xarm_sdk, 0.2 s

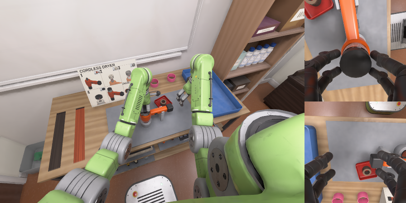R 464 -354 254, 0 0 -100, -7 100 0, 80, tips 18 -48 147, 18 48 147, -18 47 146, -18 -48 146. L 515 -104 205, 0 -1 -100, -98 18 0, 52, tips 18 34 147, 18 -34 147, -18 -34 146, -18 34 146. Base. Head -17 53. Camera 104 -24 836, 57 -18 -80, -30 -95 0
right.set_servo_cartesian([463.9, -353.9, 254.4, 180.0, 0.2, -176.0])
right.set_gripper_position(536)
right.move_thumb(18.1, -47.7, 146.7)
right.move_index(18.4, 47.8, 146.7)
right.move_middle(-18.4, 47.5, 146.4)
right.move_ring(-18.4, -47.8, 146.3)
left.set_servo_cartesian([514.6, -104.0, 205.0, 180.0, -0.4, -100.3])
left.set_gripper_position(353)
left.move_thumb(18.2, 34.2, 146.8)
left.move_index(18.4, -34.2, 146.8)
left.move_middle(-18.4, -34.1, 146.3)
left.move_ring(-18.4, 34.1, 146.2)
base.move(0.0, 0.0, 0.0)
head.move(-17.3, 53.4)

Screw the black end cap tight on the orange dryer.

right.set_servo_cartesian([464.0, -354.1, 254.4, 179.9, 0.2, -176.0])
right.set_gripper_position(540)
right.move_index(18.4, 48.2, 146.7)
right.move_middle(-18.4, 48.4, 146.3)
right.move_ring(-18.4, -48.1, 146.3)
left.set_servo_cartesian([513.7, -104.2, 205.1, 179.9, -0.3, -100.1])
left.set_gripper_position(352)
left.move_thumb(18.1, 34.2, 146.8)
left.move_index(18.4, -34.1, 146.9)
left.move_middle(-18.4, -34.4, 146.3)
left.move_ring(-18.4, 34.5, 146.2)
base.move(-0.1, 0.2, 0.0)
